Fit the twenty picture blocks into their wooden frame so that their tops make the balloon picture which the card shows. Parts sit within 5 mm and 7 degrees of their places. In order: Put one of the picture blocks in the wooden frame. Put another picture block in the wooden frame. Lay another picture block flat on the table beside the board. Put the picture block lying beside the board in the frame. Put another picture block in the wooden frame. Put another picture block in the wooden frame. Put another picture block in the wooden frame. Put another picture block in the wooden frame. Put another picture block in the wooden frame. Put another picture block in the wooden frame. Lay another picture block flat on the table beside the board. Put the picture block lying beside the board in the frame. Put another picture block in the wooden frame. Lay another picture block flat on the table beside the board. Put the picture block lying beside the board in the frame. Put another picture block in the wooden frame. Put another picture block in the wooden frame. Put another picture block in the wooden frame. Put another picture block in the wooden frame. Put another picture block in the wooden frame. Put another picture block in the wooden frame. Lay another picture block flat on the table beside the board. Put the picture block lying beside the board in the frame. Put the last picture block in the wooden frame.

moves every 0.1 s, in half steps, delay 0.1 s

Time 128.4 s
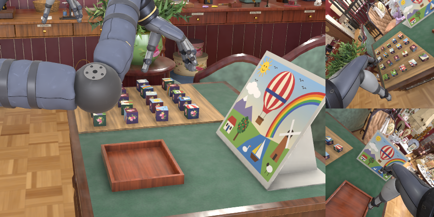C521 R504577529500600500595500530096t515488623i521606624m504606625r487607622l472604602e471567451 L414567641500600500405500470096t515512623i521394624m504394625r487393622l472396602e336576639

hold
B500500495
B500500483
B500500466
R502500494 L504498495 B500500450
B500500439
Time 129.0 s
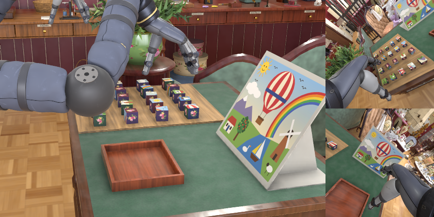C521 R506577520500600500597500524096t515488623i521606624m504606625r487607622l472604602e468567446 L423567637500600500403500476096t515512623i521394624m504394625r487393622l472396602e343576640

L502498497 B500500432
L501500498 B500500430
R498500499 B500500433
L500500500 B500500441
R500500500 B500500453
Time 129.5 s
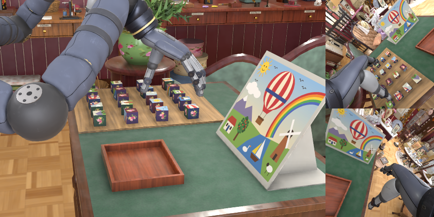C521 R506577481500600500600500499096t515488623i521606624m504606625r487607622l472604602e452567420 L455567615500600500400500500096t515512623i521394624m504394625r487393622l472396602e377575638

B500500468
R499498504 L497500503 B500500485
R500498508 L496500505
hold
R499500502
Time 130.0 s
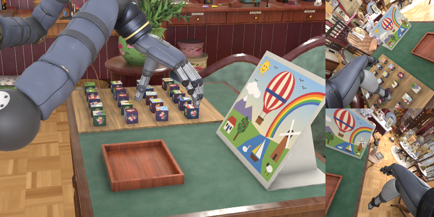C521 R504577470500600500600500491096t515488623i521606624m504606625r487607622l472604602e443567411 L464567607500600500400500508096t515512623i521394624m504394625r487393622l472396602e391575635

hold
hold
hold
hold
hold
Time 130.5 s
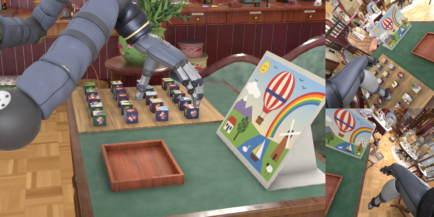C521 R504577470500600500600500491096t515488623i521606624m504606625r487607622l472604602e443567411 L464567608500600500400500508096t515512623i521394624m504394625r487393622l472396602e391576635

Li501500500r500505501
Lm501500500r500528499l501515506
Li502500500m502500500r501560478l505546502
Lr502558452l507563477
Lr504533448l506546454
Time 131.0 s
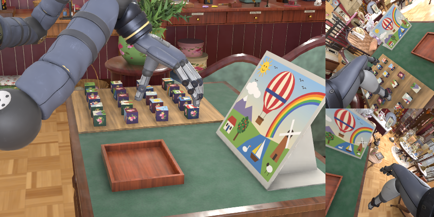C521 R504577470500600500600500491096t515488623i521606624m504606625r487607622l472604602e443567411 L464567608500600500400500508096t515512623i523395624m505394625r486442611l474429608e390576635

Lr502507467l504518458
Ll500500480
Lr500500498l501500496
R500496500 L499504502t500494501i500510501m500507500r500500499l500500497
R500484500 L497516505t500488501i500515501m500512500
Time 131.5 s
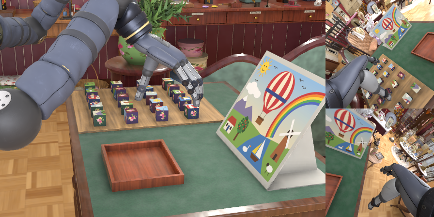C521 R504577470500600500600500491096t515488623i521606624m504606625r487607622l472604602e443567411 L464567608500600500400500508096t515512623i523395624m506394625r490460567l479462562e390576635

R498470499 L490536516500496500500t500488501i501513500m500512500l500499498e494552490
R494458498 L476568537500492500500t500487500i501511500m500512500e471578484
R488456493501498498500 L463592560500488500500t500489500i500505500m500511500e439590480
R472472482499494496500e486478467 L449602584500484500500t500494500i500505500m500505500e410586474
R454488471500490494500e472486443 L439600597502480501500i500501500e399576467
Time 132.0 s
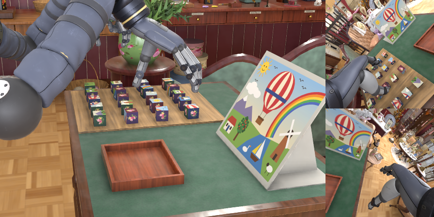C521 R502568469501600500600499493096t515488623i521606624m504606625r487607622l472604602e444563411 L458583617501600499400501501064t515493624i524414625m506413625r490460566l479461560e384591632

R436498460500486492500e463504430 L433600602502478501500t500491500i500505500m500503500r500500499l500500499e411576455
R428502454501484490500 L433600602502480501500t500498500i500501500m500501500r499500500l501500500e427572447
R424502451501484490500 L438602599501480502500m500502500r500500501
R422500450500482492500 L445604589501482502500t500503500i500498500r500500501
R420500450500482492500 L458602570502486501500t500502500
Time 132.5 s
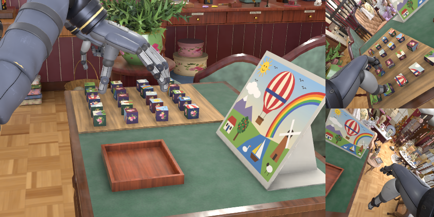C521 R485568458510599501599490506096t515488623i521606624m504606625r487607622l472604602e433564393 L441610644500600499402500482059t515489624i524416625m506415625r490460566l479461560e362611620

R422500450501482490500 L473588545502490501500
R424500451503484490500 L488562522
R430500454502484492500 L498536508
R442500462502486494500
R458500472501490496500
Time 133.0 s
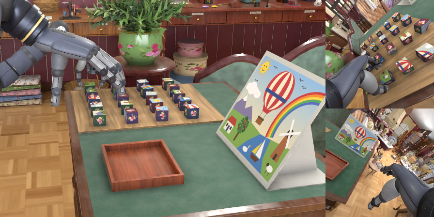C521 R464568445519598504596480522096t515488623i521606624m504606625r487607622l472604602e410569373 L435628653499600500403499477060t515490624i524416625m506416625r490460566l479461560e355619611

R476500483
R489500493500498500500
hold
hold
R500500500 L500500500
hold
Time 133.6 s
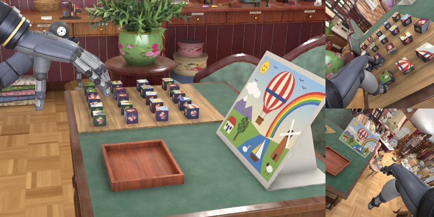C521 R461568443520598505595479524096t515488623i521606624m504606625r487607622l472604602e405569370 L435627653499600500403500477060t515490624i524416625m506416625r490460566l479461560e355619611

L500504500t500495500i500505500m500505500
L500512500
L500520500t500495500i500505500m500505500
L500524500t500496500i500505500m500505500
L500524500t500496500i500505500m501505500
L500518500t500496500i500505500m501505500
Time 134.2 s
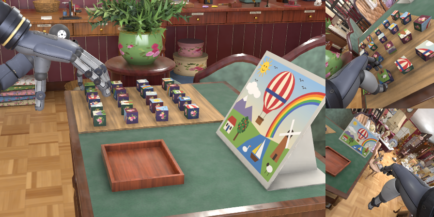C521 R461568443520598505595479524096t515488623i521606624m504606625r487607622l472604602e405569370 L435632653499600500403499477047t515484624i524423625m506423625r490460566l479461560e355620609

L498512499t500496500i500505500m500505500
Lt500496500i500505500m500505500
Lt500496500i500505500m500505500
Lt500499500i500501500m500501500
L500496500t500494499i500502499m500502499r500500498l500500499
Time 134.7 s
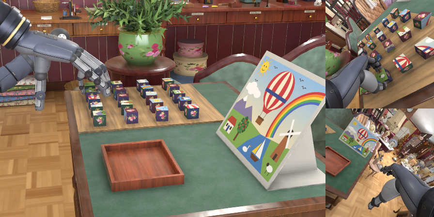C521 R461568443520598505595479524096t515488623i521606624m504606625r487607622l472604602e405569370 L435634653500600500403500477037t515481625i524429626m507429626r490460566l479461560e354621609

L500484500t501489498i499504499m500504498r500500497l500500497
L502466499
L504444493t501489498i499506499m499506498r500500497l501500497
L511438482r500500497
L526454464l501500498
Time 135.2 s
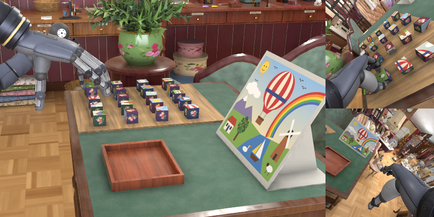C521 R461568443520598505595479524096t515488623i521606624m504606625r487607622l472604602e405569370 L436627652499600500403500477036t515479624i523428625m506429625r490460563l479461557e355619611

L543478441m500505499r500500497l500500498
L558492416
L564498401t500490498r500499497l500500498
L564498393
L561498390499500498500
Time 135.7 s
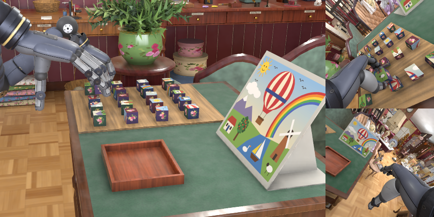C521 R461568443520598505595479524096t515488623i521606624m504606625r487607622l472604602e405569370 L449621632499600501403499477036t515479624i523429625m506429625r490459559l479461553e363618614

L557500389r499499498l500499499
L555500388
L551500387
L547498386r500499499l500499499
L543500385
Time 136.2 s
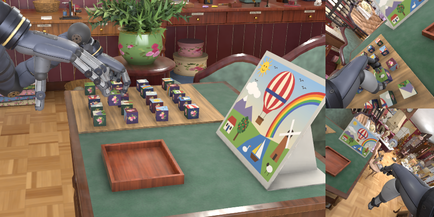C521 R461568443520598505595479524096t515488623i521606624m504606625r487607622l472604602e405569370 L463621605500600500403500477036t515480624i523429625m506429625r490458557l478460552e374617617

L539500384
L536500383
L532500382
L526500379
L523500378
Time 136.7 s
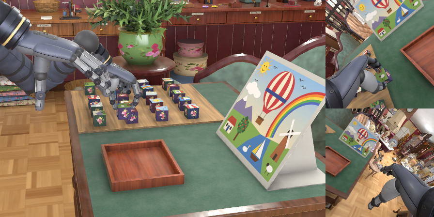C521 R461568443520598505595479524096t515488623i521606624m504606625r487607622l472604602e405569370 L473621575500600500403500476036t515480624i523429625m506429625r490458556l478459551e398617613

L521500377
L519500377
L513498375498500501500e588482435
L509498374e600438469
L504500377500498500500e606412475
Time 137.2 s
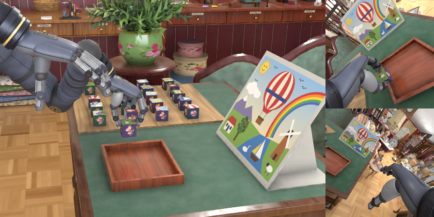C521 R461568443520598505595479524096t515488623i521606624m504606625r487607622l472604602e405569370 L478621541500600500403500476036t515480624i523429625m506429625r490458556l478459551e422620592

L502502378e599414456
L499500382e583426437
L496502393e562444430
L493506417e537470438
L494508445e520486456
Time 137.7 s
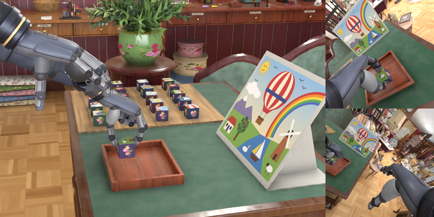C521 R461568442520598505595479524096t515488623i521606624m504606625r487607622l472604602e405569370 L479621510500600501403501475036t515480624i523429625m506429625r490458556l478459551e446600579

L497506472e512488478
L501504490e505490495
Le502496501
hold
hold
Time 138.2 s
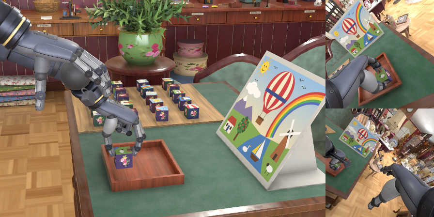C521 R461568443520598505595479524096t515488623i521606624m504606625r487607622l472604602e405569370 L478622502500600500403500476036t515480624i523429625m506429625r490458556l478459551e449597573

hold
L498506499e502494501
L499512498e503490503
L499522498e503488505
L500528500e498498506
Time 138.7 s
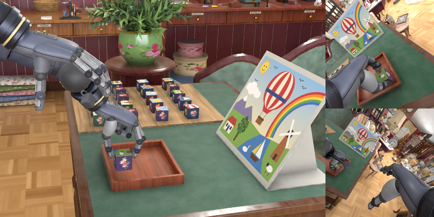C521 R461568443520598505595479524096t515488623i521606624m504606625r487607622l472604602e405569370 L478624501500600500403500476036t515480624i523429625m506429625r490458556l478459551e450596574

L499532502e495508505
L498534499
L499528498
L497520495
L497514495
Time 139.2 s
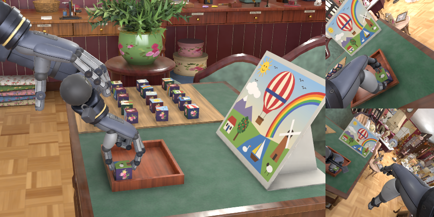C521 R461568443520598505595479524096t515488623i521606624m504606625r487607622l472604602e405569370 L478632501500600500403500476036t515480624i523429625m506429625r490458556l478459551e448598575

L497510497
L498506499
hold
L500502500
hold
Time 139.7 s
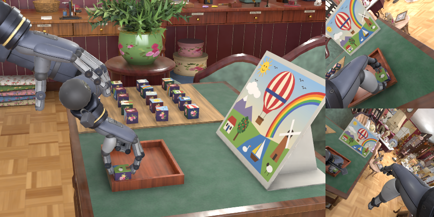C521 R461568443520598505595479524096t515488623i521606624m504606625r487607622l472604602e405569370 L478634500500600500403500476036t515479624i523429625m506429625r490458556l478459551e448599574

hold
Lt501492499i500504499m500504499r500499500
L500498500t500497500i500501500m500501500r500499500
Lt500501500i500499500m500499500r500501500
L500496500t500502500i500498500m500498500r500501500
L500486500t500503500i500497500m500497500
L500476500t500504500i500496500m500496500
L500464500t500509500i500489500m500489500r500500503l500500503
L499460504r500501504l500501503e514468502
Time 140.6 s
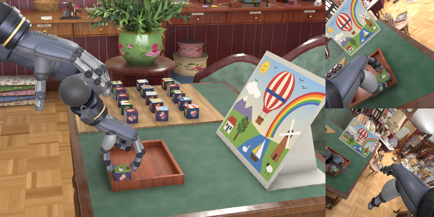C521 R461568443520598505595479524096t515488623i521606624m504606625r487607622l472604602e405569370 L478632500500600500403500476043t515483624i524425625m506425626r490458556l478459551e448598574

L504472516r500501507l501502506e514456518
L512488534502500501500e503470536
L521498561502502501500r500501504l500500503e488484561
L529500586500502500500r500500502l500500502e473486586
L534500604r500500502l500500502e460482601
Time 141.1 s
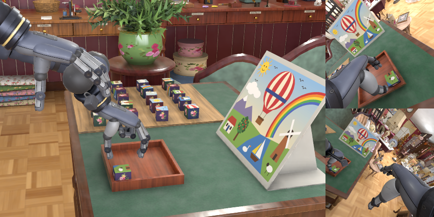C521 R461568442520598505595479524096t515488623i521606624m504606625r487607622l472604602e405569370 L480626508500600501403500476060t515491624i524416625m506416626r490459564l479461558e449591581

L536500613500502500500e451478605
L539500618500504500500e443474603
L539498618e436482592
L538498620
L538500620500502500500
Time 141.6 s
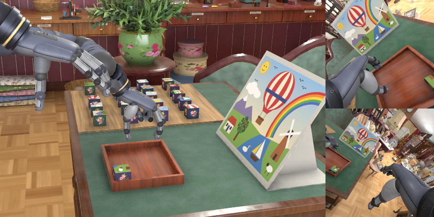C521 R461568443520598505595479524096t515488623i521606624m504606625r487607622l472604602e405569370 L490626537500600500402500478060t515491624i524416625m506416626r490459566l478461559e436586607

L541500619
L539500618500502500500
L539500618
L539498618501502498500
L539500618
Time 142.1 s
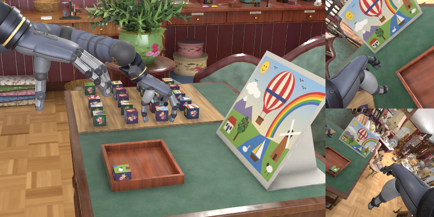C521 R461568443520598505595479524096t515488623i521606624m504606625r487607622l472604602e405569370 L500626569500600500402500480060t515491624i524416625m506416626r490459566l478461559e420580623

L539498618500502500500
L539498618500502500500e477480517
L541498619e482482512
L541500619501502498500
L539500616
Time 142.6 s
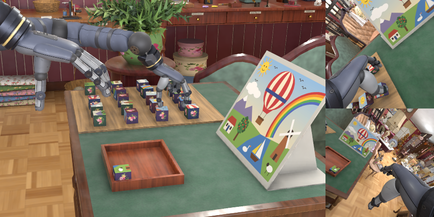C521 R461568443520598505595479524096t515488623i521606624m504606625r487607622l472604602e405569370 L511626601499600500402500482060t515491624i524416625m506416626r490459566l478461559e412575628

L536500613500502500500
L534498604
L527502584501502498500
L519508559
L510508534
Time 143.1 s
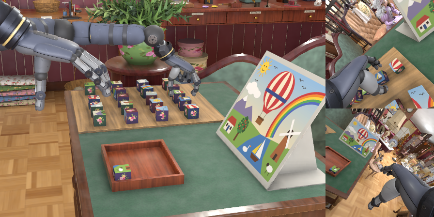C521 R461568443520598505595479524096t515488623i521606624m504606625r487607622l472604602e405569370 L520626629500600499401499484060t515491624i524416625m506416626r490459566l478461559e416575626

L505506512
hold
L500500500
hold
hold
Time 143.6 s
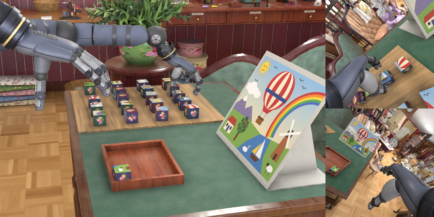C521 R461568443520598505595479524096t515488623i521606624m504606625r487607622l472604602e405569370 L522627633500600500401500484060t515491624i524416625m506416626r490459566l478461559e418576625

L500510500t500496500i500504500m500504500
L499518502t500495500i500505500m500505500
L500524500t500495500i500505500m500505500
L500524500t500496500i500505500m500505500
L500520500t500496500i500505500m500505500
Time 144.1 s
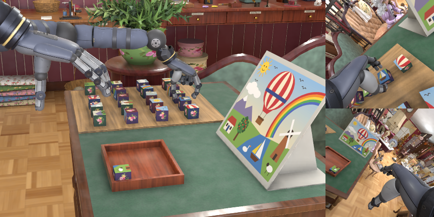C521 R461568443520598505595479524096t515488623i521606624m504606625r487607622l472604602e405569370 L521631634500600500401500484051t515486624i524421625m506421626r490459566l478461559e418577625

L500514500t500496500i500505500m500505500
Lt500496500i500505500m500505500
Lt500496500i500505500m500505500
L500500500t500496500i500505500m500506500
L500498500t500501500i500502500m500503500
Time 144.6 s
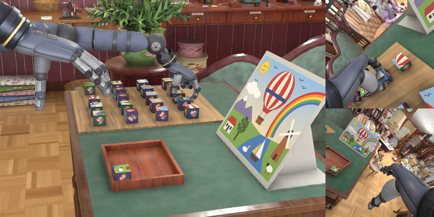C521 R461568443520598505595479524096t515488623i521606624m504606625r487607622l472604602e405569370 L522634634500600500401500484038t515481625i524429626m506429626r490459566l478461559e418579625

L498488499t501496499m500502499
L499474498t501491498i500503499m500503498r500500497l501500498
L497450495t501488498m500503498
L495436488i499505499m500505499r500500497l501500497
L488446468r500500497l501500497e486474513
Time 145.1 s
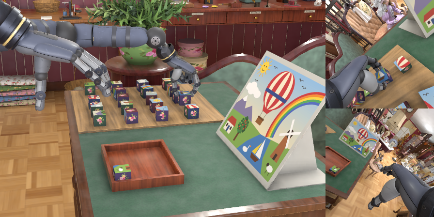C521 R461568443520598505595479524096t515488623i521606624m504606625r487607622l472604602e405569370 L521626633500600500401500484036t515480624i524429625m506429625r490460563l479461558e417577625

L478470442i499506499m500506499
L468490417t500490499r500500497l500500498
L461498398499498502500r500500497l500500498
L457500389
L458500387500498500500i500505499r500499497l500499498
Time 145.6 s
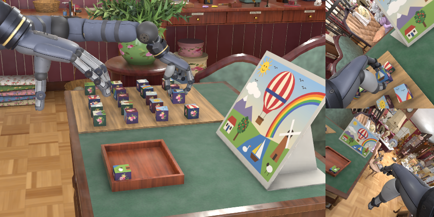C521 R461568443520598505595479524096t515488623i521606624m504606625r487607622l472604602e405569370 L513621610500600500401500483036t515480624i523429625m506429626r490460559l479461554e411573629

L458500387500496500500
L456502385
L456502385499498502500r499499499l500499499
L458500385499498502500e532512482
L458500385499498502500e539512477
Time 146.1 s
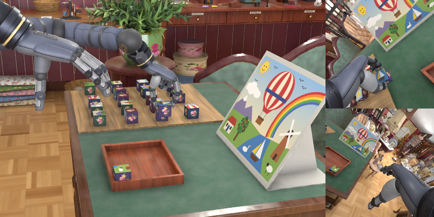C521 R461568443520598505595479524096t515488623i521606624m504606625r487607622l472604602e405569370 L501621580500600501402500480036t515480624i524429625m507429626r490458557l478459552e415576627

L458498385r500498499l500499499e548516469
L456500385499498502500e554522461
L456500385e559526452
L458500387500498500500e563526442
L458502387500498500500e566528431
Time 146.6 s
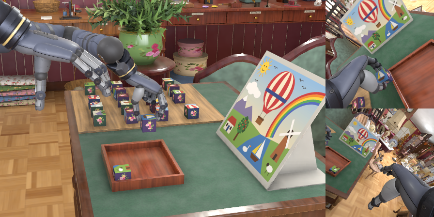C521 R461568443520598505595479524096t515488623i521606624m504606625r487607622l472604602e405569370 L491621552500600500402500479036t515480624i524429625m507429626r490457556l478458551e426580619

L456500385500498500500e567530421
L458500385499498502500e566528410
L459500390499498502500e561522405
L463500399500498500500e554514409
L468504419500498500500e541502424
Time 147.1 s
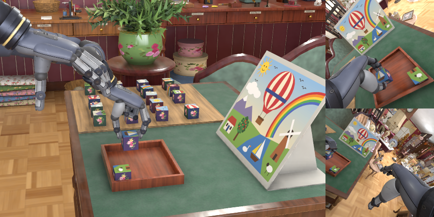C521 R461568443520598505595479524096t515488623i521606624m504606625r487607622l472604602e405569370 L480621522500600500403500477036t515480624i524429625m507429626r490457556l478458551e443587598

L478508444e529490446
L487508470e518484472
L495506488e509486490
L499502498e502492499
hold
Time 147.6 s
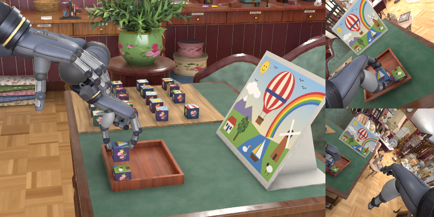C521 R461568443520598505595479524096t515488623i521606624m504606625r487607622l472604602e405569370 L476623511500600500403500476036t515480624i524429625m507429626r490457556l478458551e450585586

hold
hold
L500504500
L500512500498498501500
L500520500
L502528501
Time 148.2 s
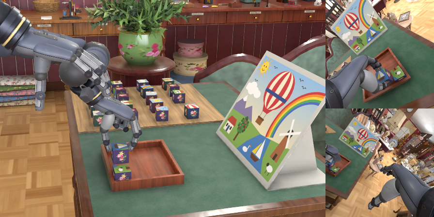C521 R461568443520598505595479524096t515488623i521606624m504606625r487607622l472604602e405569370 L476624511499600499403499475036t515480624i524429625m507429626r490457556l478458551e450586586

L500532500
L500534500
L498528499
L497520497
L497514495
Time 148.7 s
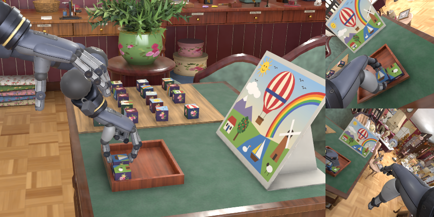C521 R461568443520598505595479524096t515488623i521606624m504606625r487607622l472604602e405569370 L475633511499600499403499475036t515480624i524429625m507429626r490457556l478458551e448590586

L497510495
L499506498
hold
L500502500
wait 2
Lt501495499i500502500m500502499
L500500500t501500500i500500501m500501500
Lt500502500i500498500m500498500
L500498500t500503500i500497499m500497500
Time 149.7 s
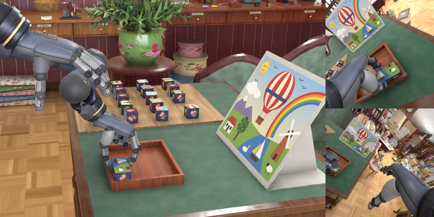C521 R461568443520598505595479524096t515488623i521606624m504606625r487607622l472604602e405569370 L475634510499600499403499475038t515482624i524428626m507429626r490457556l478458551e448591585

L498488499t500503500i500496499m500496500
L500474500t500507500i500492500m500491500r500501502l500501501e507484498
L500460500t500512500i500486501m500486500r500504504l501503503e510476503
L499454504500502500500t500509500r500501505l500501504
L500468516502506501500r500501503l500501503
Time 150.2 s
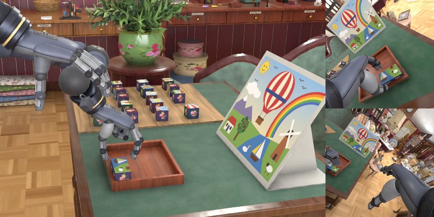C521 R461568443520598505595479524096t515488623i521606624m504606625r487607622l472604602e405569370 L475628510500600499403499475060t515491625i524416626m507416626r490459559l478460553e449588585

L501488533504510501500r500499504l501501505
L502498563508516502500
L501500587512524501500r500499503l501500504
L501500606512530501500r500500502l500500502e438462608
L498500615514532502500
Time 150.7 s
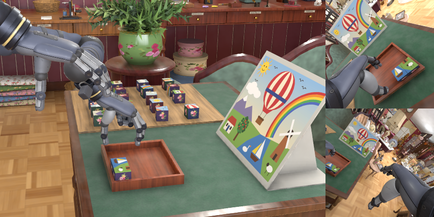C521 R461568443520598505595479524096t515488623i521606624m504606625r487607622l472604602e405569370 L475625526499600506400500490067t515494624i524412626m507412626r490458564l479461559e444584598

L495500619515532500500r500501501
L495500619515534498500r500501501
L493498620515534498500
L491500620515534498500r500501501
L489500619516534496500
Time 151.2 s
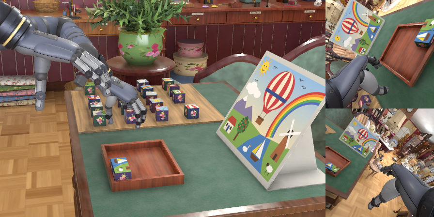C521 R461568443520598505595479524096t515488623i521606624m504606625r487607622l472604602e405569370 L474625558504598520402500521067t515494624i524412626m507412626r490459566l479461559e418573626

L489500619514534495500
L487500619514534493500
L485500618514534493500
L482502620512534493500
L483500618513532491500e404464501
